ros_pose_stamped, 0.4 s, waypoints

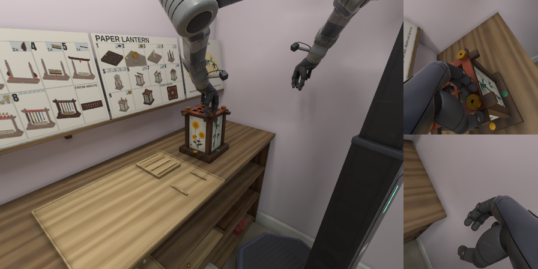R 302 -198 328, 0 0 -100, 83 -56 0, 34, tips 15 23 125, 24 71 126, 6 71 125, -10 40 67, -21 39 60. L 408 223 233, -1 1 -100, -48 88 1, 34, tips 14 -22 124, 23 -71 126, 6 -71 126, -10 -40 66, -22 -40 59. Base. Camera -256 693 498, 76 -49 -41, -53 -85 3
right_pose: {position: {x: 0.3025, y: -0.1980, z: 0.3280}, orientation: {x: 0.883, y: 0.470, z: 0.000, w: 0.002}}
right_gripper: {position: 0.0337}
right_thumb: {thumb_x: 0.0149, thumb_y: 0.0226, thumb_z: 0.1246}
right_index: {index_x: 0.0238, index_y: 0.0713, index_z: 0.1255}
right_middle: {middle_x: 0.0063, middle_y: 0.0712, middle_z: 0.1251}
right_ring: {ring_x: -0.0098, ring_y: 0.0402, ring_z: 0.0666}
right_little: {little_x: -0.0212, little_y: 0.0392, little_z: 0.0599}
left_pose: {position: {x: 0.4081, y: 0.2235, z: 0.2327}, orientation: {x: 0.249, y: -0.969, z: -0.004, w: 0.003}}
left_gripper: {position: 0.0343}
left_thumb: {thumb_x: 0.0145, thumb_y: -0.0218, thumb_z: 0.1244}
left_index: {index_x: 0.0233, index_y: -0.0711, index_z: 0.1260}
left_middle: {middle_x: 0.0060, middle_y: -0.0711, middle_z: 0.1256}
left_ring: {ring_x: -0.0097, ring_y: -0.0400, ring_z: 0.0656}
left_little: {little_x: -0.0217, little_y: -0.0397, little_z: 0.0589}
base: {forward: 0.0000, left: 0.0000, turn_left: 0.000}

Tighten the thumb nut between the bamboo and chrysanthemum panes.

right_pose: {position: {x: 0.3029, y: -0.1980, z: 0.3277}, orientation: {x: 0.883, y: 0.469, z: 0.000, w: 0.002}}
right_gripper: {position: 0.0338}
right_thumb: {thumb_x: 0.0150, thumb_y: 0.0228, thumb_z: 0.1246}
right_index: {index_x: 0.0237, index_y: 0.0709, index_z: 0.1255}
right_middle: {middle_x: 0.0063, middle_y: 0.0707, middle_z: 0.1250}
right_ring: {ring_x: -0.0099, ring_y: 0.0411, ring_z: 0.0661}
right_little: {little_x: -0.0213, little_y: 0.0391, little_z: 0.0597}
left_pose: {position: {x: 0.4080, y: 0.2226, z: 0.2328}, orientation: {x: 0.491, y: -0.871, z: -0.001, w: 0.002}}
left_gripper: {position: 0.0347}
left_thumb: {thumb_x: 0.0146, thumb_y: -0.0218, thumb_z: 0.1244}
left_index: {index_x: 0.0233, index_y: -0.0712, index_z: 0.1259}
left_middle: {middle_x: 0.0060, middle_y: -0.0718, middle_z: 0.1255}
left_ring: {ring_x: -0.0097, ring_y: -0.0397, ring_z: 0.0656}
left_little: {little_x: -0.0210, little_y: -0.0390, little_z: 0.0593}
base: {forward: 0.0000, left: -0.0001, turn_left: 0.000}
